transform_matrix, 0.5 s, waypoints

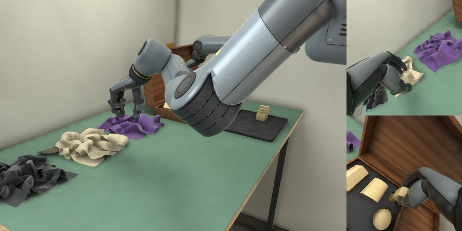R 681 -437 878, -10 0 -100, 100 -1 -10, 25, tips 17 25 123, 25 67 125, 6 67 125, -14 43 56. L 606 70 909, 1 -2 -100, -100 -1 -1, 40, tips 17 -18 124, 26 -75 124, 6 -75 125, -13 -40 66. Base. Camera 43 745 1224, 48 -81 -34, -85 -52 4
right matrix: 0.007 0.995 -0.095 0.681 1.000 -0.007 -0.001 -0.437 -0.001 -0.095 -0.995 0.878; gripper: 0.025; thumb: 0.017 0.025 0.123; index: 0.025 0.067 0.125; middle: 0.006 0.067 0.125; ring: -0.014 0.043 0.056
left matrix: 0.013 -1.000 0.008 0.606 -1.000 -0.013 -0.017 0.070 0.017 -0.008 -1.000 0.909; gripper: 0.040; thumb: 0.017 -0.018 0.124; index: 0.026 -0.075 0.124; middle: 0.006 -0.075 0.125; ring: -0.013 -0.040 0.066
base: 0.000 0.000 0.000

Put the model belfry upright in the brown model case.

right matrix: 0.007 0.996 -0.091 0.682 1.000 -0.008 -0.003 -0.436 -0.004 -0.091 -0.996 0.868; gripper: 0.011; thumb: 0.018 0.037 0.121; index: 0.024 0.062 0.123; middle: 0.006 0.061 0.123; ring: -0.013 0.043 0.056
left matrix: 0.013 -1.000 0.008 0.606 -1.000 -0.013 -0.018 0.071 0.018 -0.007 -1.000 0.909; gripper: 0.041
